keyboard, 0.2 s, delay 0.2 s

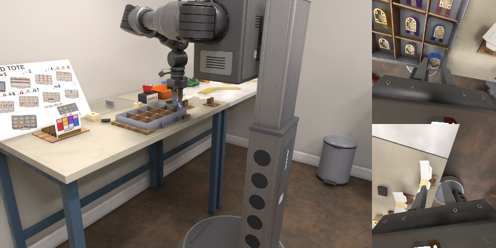R 199 274 1578, 0 100 0, 99 0 -12, 36. L -37 348 1301, 0 100 0, 58 0 81, 31. Base. Camera 425, 0 33 94, 100 -1 0

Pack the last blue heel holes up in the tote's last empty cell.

L> f19 x6
